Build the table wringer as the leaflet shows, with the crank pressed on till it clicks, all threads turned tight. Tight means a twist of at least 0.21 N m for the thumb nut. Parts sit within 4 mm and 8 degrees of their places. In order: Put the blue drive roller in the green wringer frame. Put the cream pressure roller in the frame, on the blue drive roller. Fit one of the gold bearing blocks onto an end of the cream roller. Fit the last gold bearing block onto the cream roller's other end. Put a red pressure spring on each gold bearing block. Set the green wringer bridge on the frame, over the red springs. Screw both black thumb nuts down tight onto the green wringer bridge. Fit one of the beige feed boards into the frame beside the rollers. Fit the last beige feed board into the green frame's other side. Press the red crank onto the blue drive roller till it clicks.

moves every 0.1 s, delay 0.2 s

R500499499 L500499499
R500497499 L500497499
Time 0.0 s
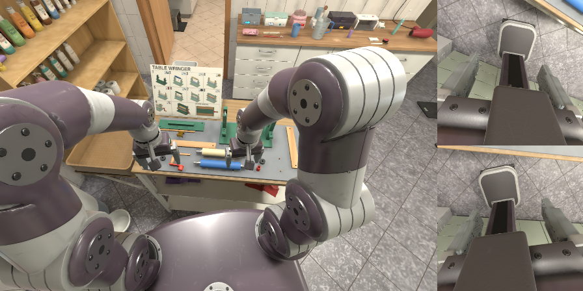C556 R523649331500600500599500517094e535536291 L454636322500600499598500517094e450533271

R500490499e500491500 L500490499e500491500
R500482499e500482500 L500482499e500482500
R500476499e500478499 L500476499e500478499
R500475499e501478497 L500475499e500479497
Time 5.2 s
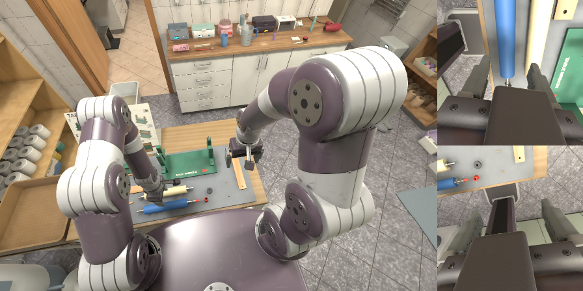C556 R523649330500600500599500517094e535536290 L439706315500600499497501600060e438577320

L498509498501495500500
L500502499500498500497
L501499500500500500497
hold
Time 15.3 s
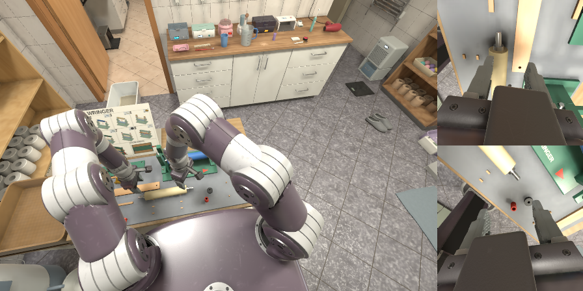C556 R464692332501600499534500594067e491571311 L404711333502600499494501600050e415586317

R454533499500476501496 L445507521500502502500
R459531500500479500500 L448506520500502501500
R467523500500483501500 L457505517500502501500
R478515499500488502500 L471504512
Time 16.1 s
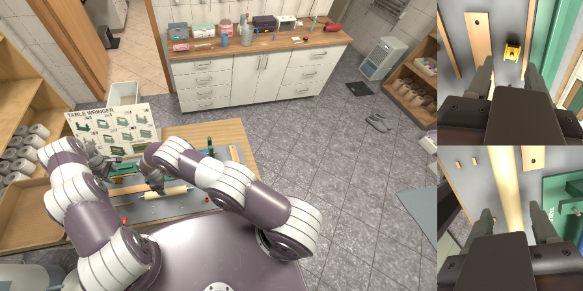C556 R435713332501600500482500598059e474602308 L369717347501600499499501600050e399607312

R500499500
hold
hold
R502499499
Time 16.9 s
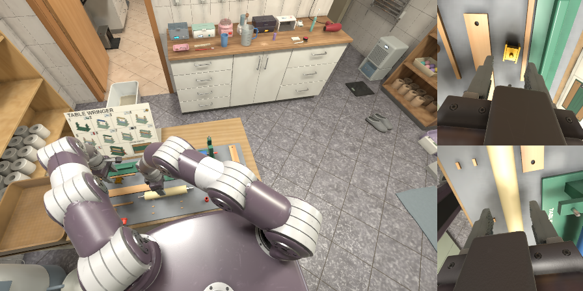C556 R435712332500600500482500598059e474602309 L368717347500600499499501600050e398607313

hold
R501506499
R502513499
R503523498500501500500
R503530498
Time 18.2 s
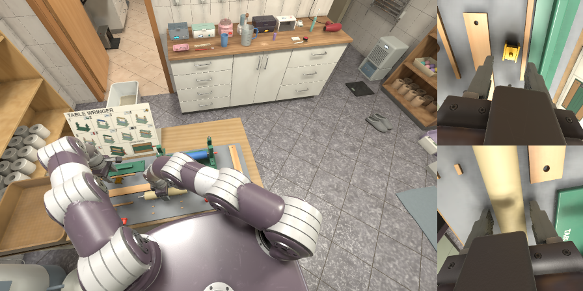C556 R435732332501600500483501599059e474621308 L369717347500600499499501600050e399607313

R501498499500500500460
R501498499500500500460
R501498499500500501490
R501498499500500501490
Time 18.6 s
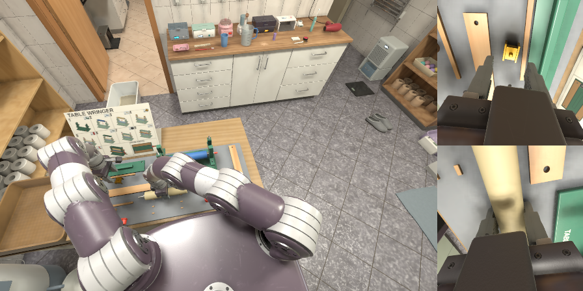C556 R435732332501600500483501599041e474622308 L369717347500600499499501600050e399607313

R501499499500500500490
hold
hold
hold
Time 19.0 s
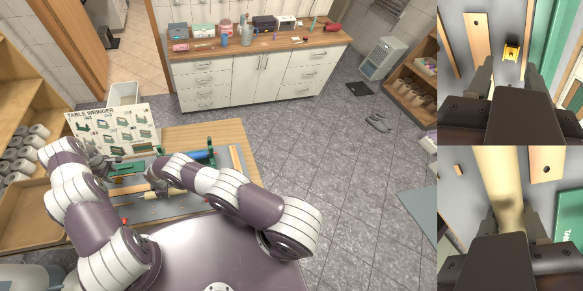C556 R435732332501600499483501599041e474622308 L369717347500600499499501600050e399607313

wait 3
R502498499
R502497498
hold
hold
R502489499
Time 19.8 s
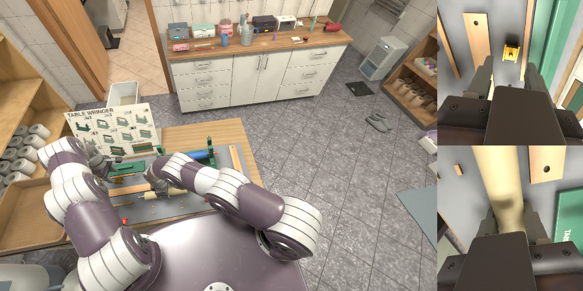C556 R435732331501600500483500599041e474621308 L369717347500600499499501600050e399607312

R503478500
R505463505
R507451511
R509443515
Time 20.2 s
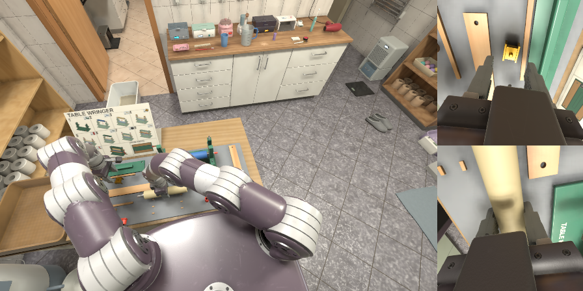C556 R436726332501600499483501599041e474617309 L369717347500600499499501600050e399607313

R511440517
R511439518
R511439518
R512439518
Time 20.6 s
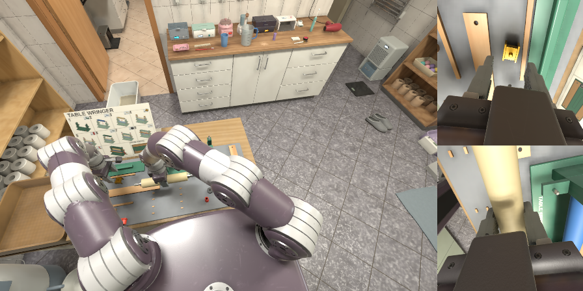C556 R440702338500600500483501599041e478595312 L369717347501600499499501600050e399607312

R513441521500499500500
R518449529
R524460538
R528475547 L502499499
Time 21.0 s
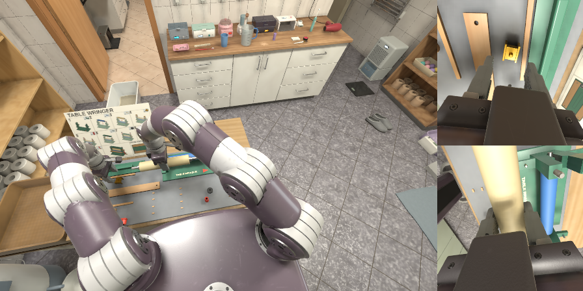C556 R445677347500600499482501598041e486577313 L369717347501600499499501600050e399607313

R529489550
R526500543
R520508531
R512521517
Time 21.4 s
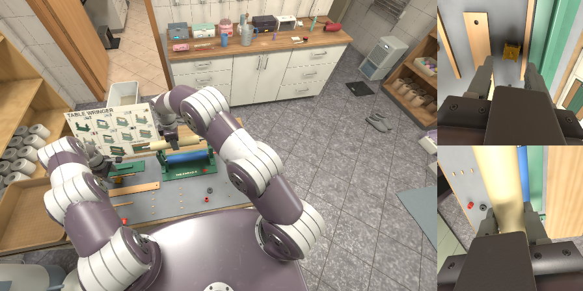C556 R456669367500600499482501598041e494574321 L369717347500600499499501600050e398607312

R505532506
R502530501
R502521500
R502510499
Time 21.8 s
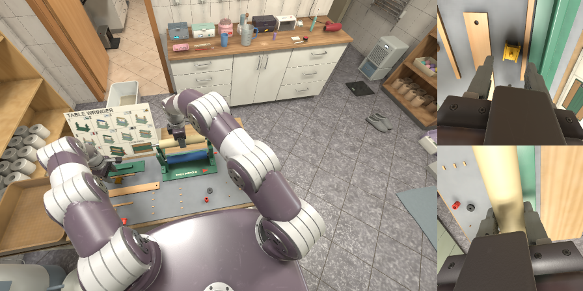C556 R460680374501600499482501598041e496583328 L368717347500600499499501600050e398607312

hold
hold
hold
R501504499
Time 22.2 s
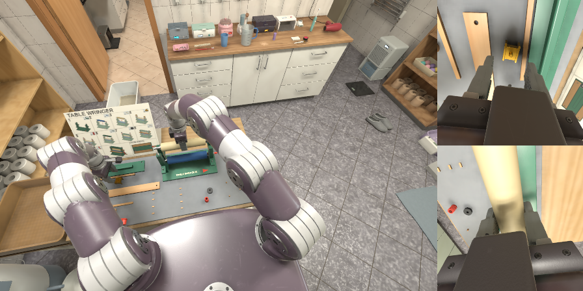C556 R461685374500600499482501598041e495587329 L369717347500600499499501600050e398607312

R501512499
R501520499
R501525499500500501500
R502530498
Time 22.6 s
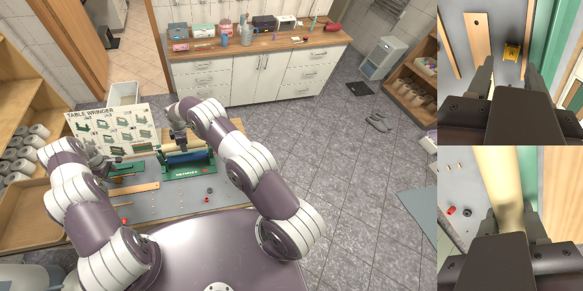C556 R460689374501600499482501598041e495590329 L368717347500600499499501600050e398607312

R502531498
R502524499
R502515499
R501505499
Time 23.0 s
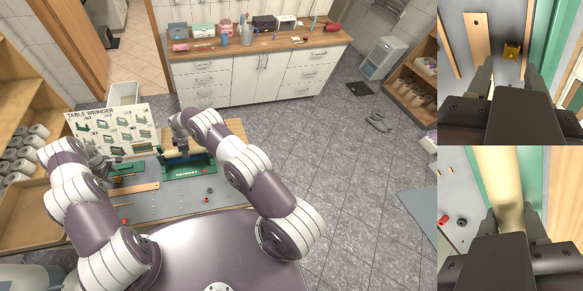C556 R461703374500600499482501598041e494600331 L369717347500600499499501600050e398607312

hold
R501499499
hold
hold
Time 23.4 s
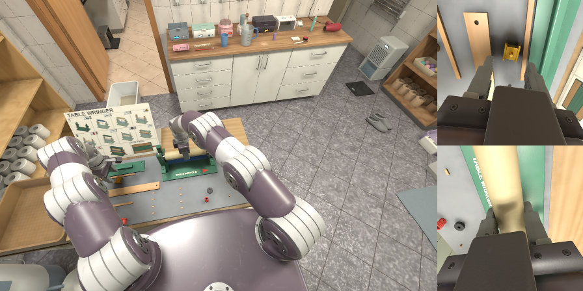C556 R460706374500600499482501598041e493604331 L368717347500600499499501600050e398607312

R501498499500500500500
hold
hold
hold
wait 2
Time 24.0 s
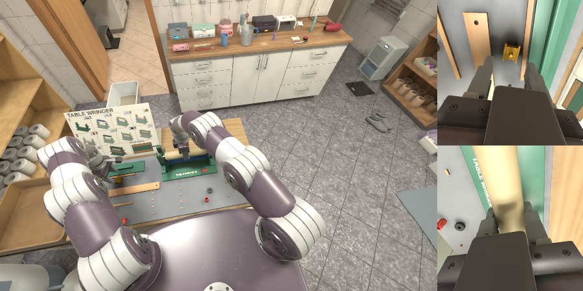C556 R460706374500600499483501598041e493604331 L368717347500600499499501600050e398607312

hold
hold
R502499499500500500515
hold
hold
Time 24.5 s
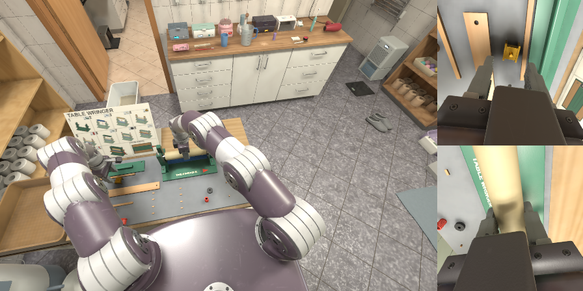C556 R460706374500600499483501598044e493604331 L368717347500600499499501600050e398607312

R501493499 L501504500500501500500
R502486499 L502511500
R505477497 L502520500
R511470494500502500510 L501527500
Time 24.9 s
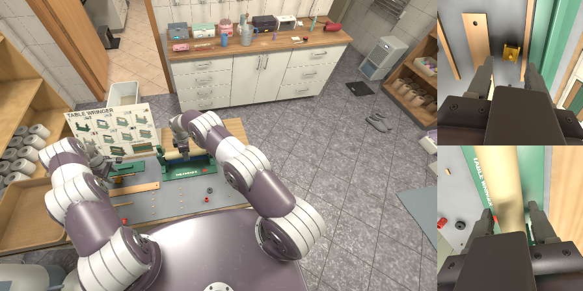C556 R460704374500600499483501598056e493603331 L368719347501600499500501600050e398608312

R523468489500505500500 L502524499
R535469484500507500509 L502516499501500501460
R544470480500509500500 L502507499501500501460
R548470478500510499507 L502501499501500501460
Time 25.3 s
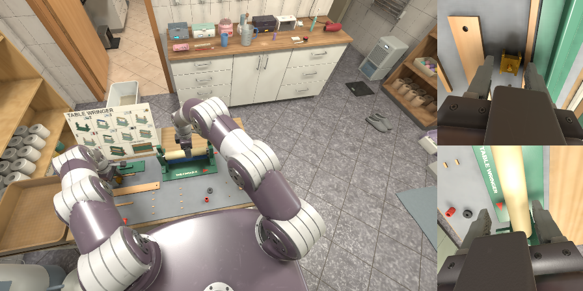C556 R467692371499600500487500599075e497589330 L369729348501600499500501600050e399619312

R549472477499510499500 L501499499500500500490
R550476476499510499506 L501499499500500500490
R552480476499511499500 L501499499500500500490
R554484475499511499503
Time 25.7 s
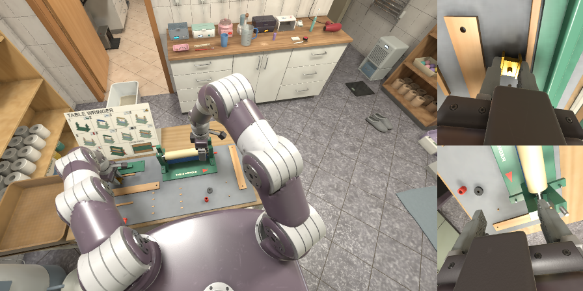C556 R487679362499600500502500600088e507569326 L368730348501600499500501600029e398622313

R554489475499510499500
R554494474499510499500
R551497475499510499500
R547498478500509499503
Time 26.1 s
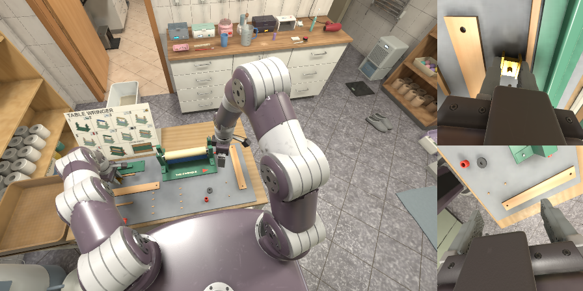C556 R509674351499600500517500598091e520556320 L368730348500600499500501600029e398622312

R537499482500507499500
R525500488499504499500
R514500493499502499500
R506499497
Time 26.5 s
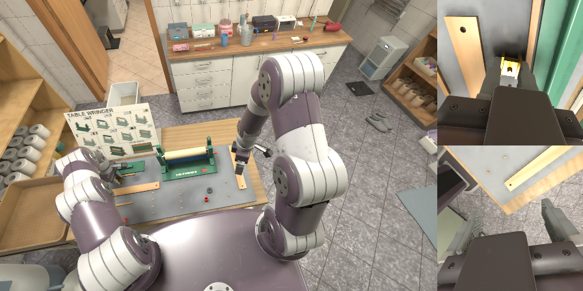C556 R526673343499600500529500596094e531551316 L368730348500600499500501600029e398622312

hold
hold
R501500499
hold
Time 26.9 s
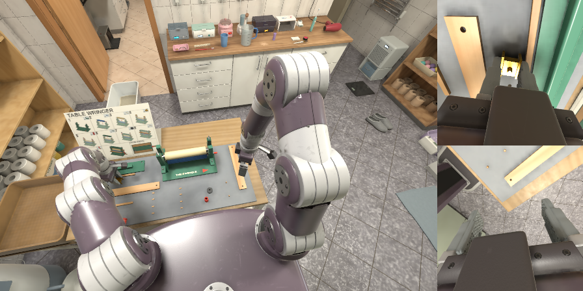C556 R529673341500600500530500595094e533551316 L368730348500600499500501600029e398622312

hold
R501500499 L500500499
hold
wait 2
L500490499
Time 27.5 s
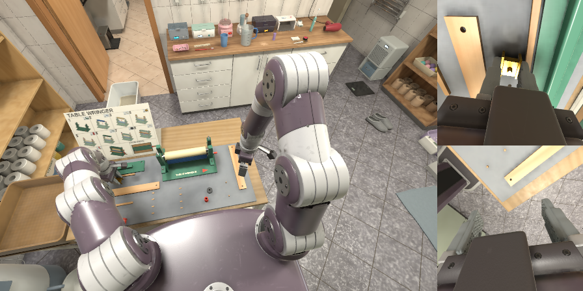C556 R529673342500600500530500595094e533551316 L368730348500600499500501600029e398622312

L503479499501501500500
L515469500500505500500
L528462500500510500500
L538456500500513500500
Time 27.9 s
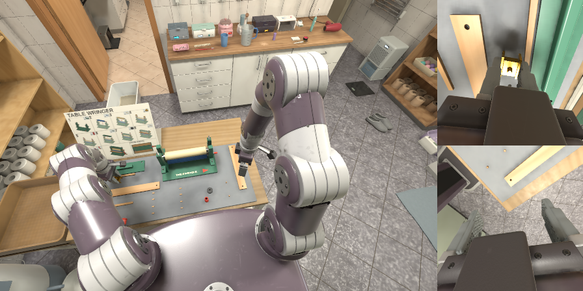C556 R529673341500600500530500595094e534551316 L370725348500600500501500600029e399617312

L544452500499515500500
L546451500499516499500
L546451500499516499500
L546452500499516499500
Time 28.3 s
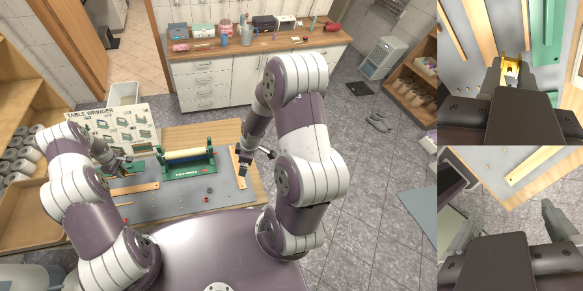C556 R529673341500600499530500595094e533551316 L386706348499600500522500598029e406594315

L547452500499517499500
L550455502500517499500
L554460504500517499500
L558467506499517499500
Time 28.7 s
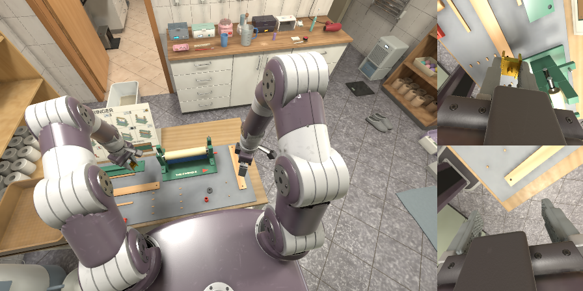C556 R529673341500600499530500595094e533551316 L406686348499600500545501589029e420573313

L560473508499518499500
L562480511500518499500
L564487513500517499500
L565493514500516499500
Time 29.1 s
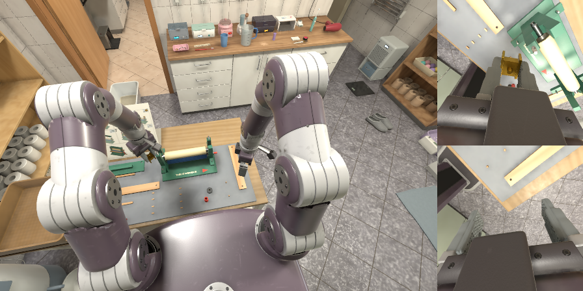C556 R529673342500600500530500595094e533551316 L430673351499600499567501575029e436561310

L565497515500516499500
L565499515500517499500
L565499515501516499500
L565499515501516499500
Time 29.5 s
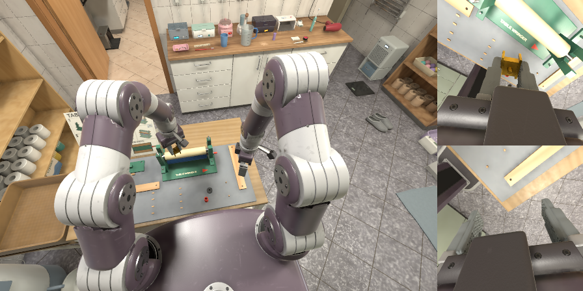C556 R529673342500600500530500595094e533551316 L458671357499600499583502556029e452561312

L562500515500516499500
L550502517500515499500
L535505521501513499500
L517510528501512499500
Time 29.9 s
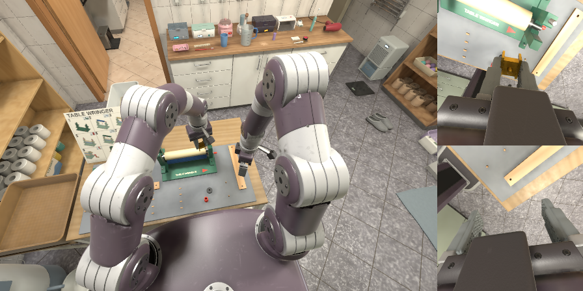C556 R528673341500600500530500595094e532551316 L484671364499600499594502535029e467567315

L502515532501511499500
L497518523501507499500
L497517510
L499510502501501500500
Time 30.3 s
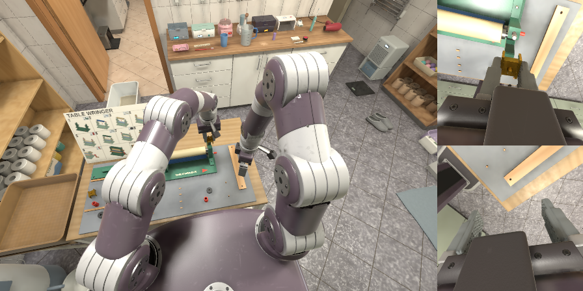C556 R528673341500600500530500595094e532551316 L490677376500600499598501519029e472579321

hold
hold
hold
hold
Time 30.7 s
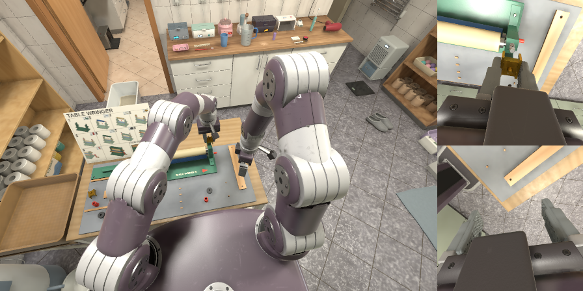C556 R529673341500600500530500595094e533551316 L490680378500600499599500517029e472585323

hold
L498499499
L498499498
hold
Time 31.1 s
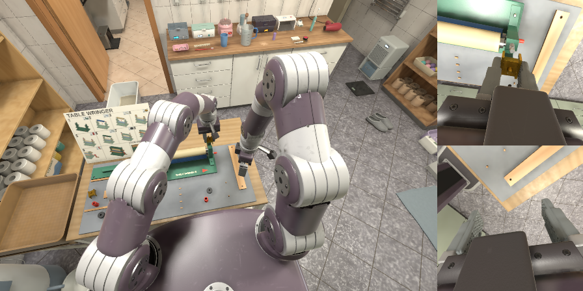C556 R529673341500600499530500595094e533551316 L490681378500600499599500517029e472585323

hold
hold
L499502499499500500500
L499507499
L499513499
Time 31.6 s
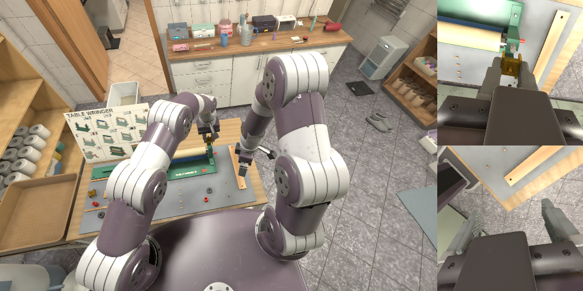C556 R529673341500600500530500595094e533551316 L490681378500600499599500517029e472585323

L500517499
L500522498
L499525498
L499522498
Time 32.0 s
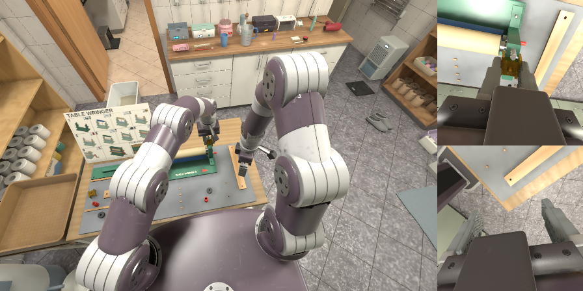C556 R529673341500600500530500595094e533551316 L490686378500600498599501517029e472589325

L499515498
L500507498
hold
hold
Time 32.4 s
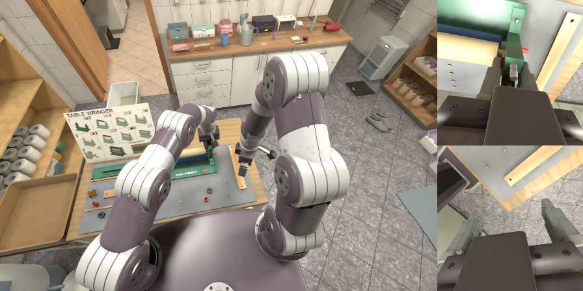C556 R529673341500600500530500595094e533551316 L490696378500600498599501517029e473596326

hold
L499499498500500500510
L499499498500500500509
hold
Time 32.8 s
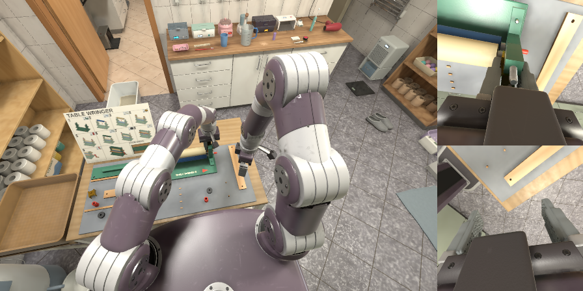C556 R529673341500600500530500595094e533551316 L490697378500600499599501517031e473597326

hold
L499494499
L499485499
L499473499
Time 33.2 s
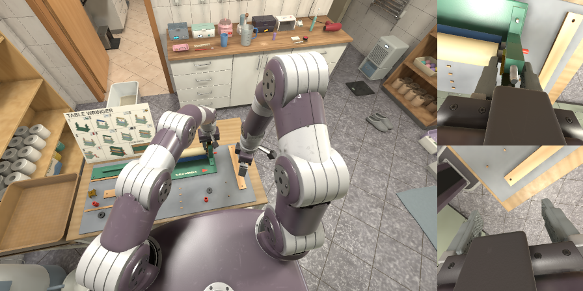C556 R529673341500600500530500595094e533551316 L490697378499600499599501517038e473597327

L499461499
L494458497500501500503
L486465495500502500500
L482477494499502500500
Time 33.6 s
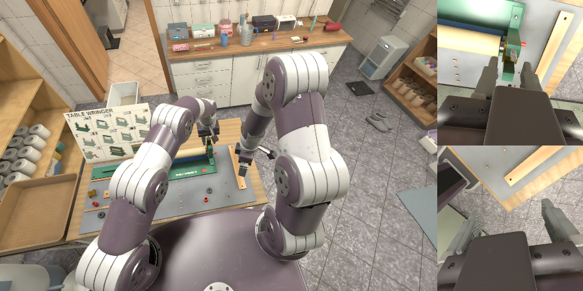C556 R529673341500600499530500595094e533551316 L489683378500600499599500517039e472589325

L483487494499502500500
L479492492500503500505
L468492489500504500500
L459493486500505500503
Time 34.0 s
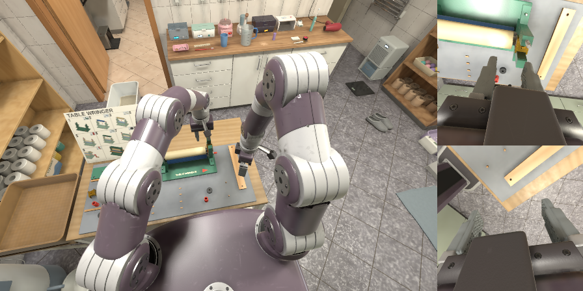C556 R529673341500600499530500595094e533551316 L482675376500600499599500513046e468578322

L454496484500506500500
L458498485500505501500
L470499489500504501500
L483500493
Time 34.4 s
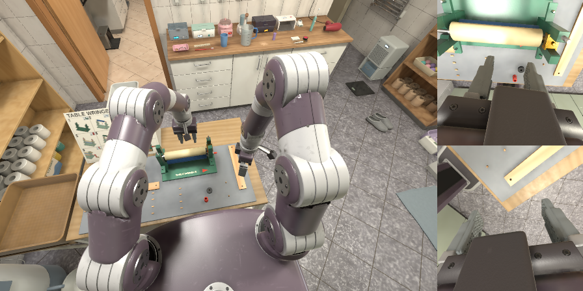C556 R529673341500600500530500595094e533551316 L465673370501600499600499506049e458571319

L494499497
L499499499
hold
hold
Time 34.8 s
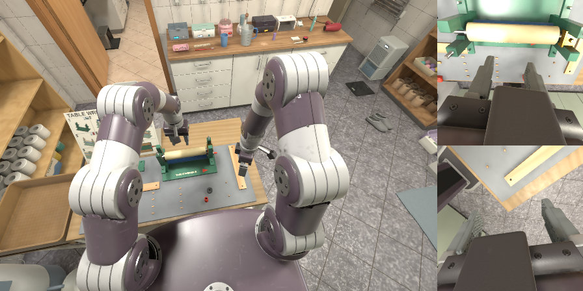C556 R529673341500600500530500595094e533551316 L458673368500600499600500503049e454568318

hold
hold
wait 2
L500499498 B500504500
B500516500
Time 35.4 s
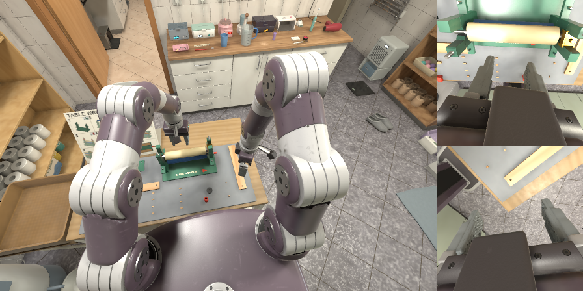C556 R529673341500600500530500595094e533551316 L458673368500600499600500503049e454568318

B500532501
B499544501
B499550502
B499549502
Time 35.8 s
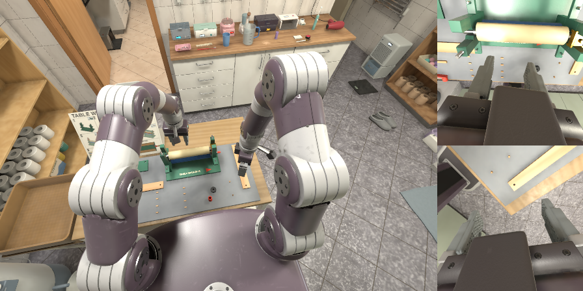C556 R526674341499600499530501595094e531551316 L456673367499600499600501503049e452568317

B499541501
B500526500
R509501501 B500510500
hold
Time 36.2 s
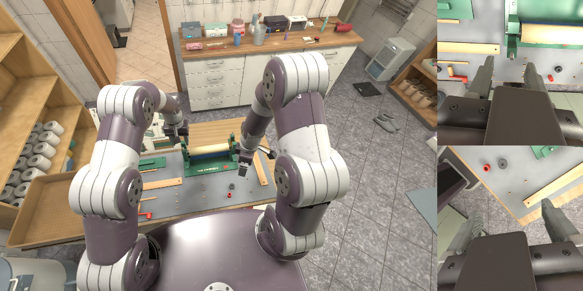C556 R530673342501600500530500595094e538551317 L460673368501600499600499503049e459568319

hold
hold
hold
hold
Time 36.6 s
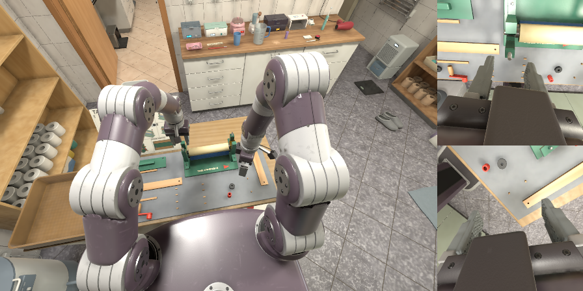C556 R528674341500600499530501595094e531551316 L458673368499600499600501503049e452568317

hold
hold
hold
R500506497500504500496 L492499496500499500500
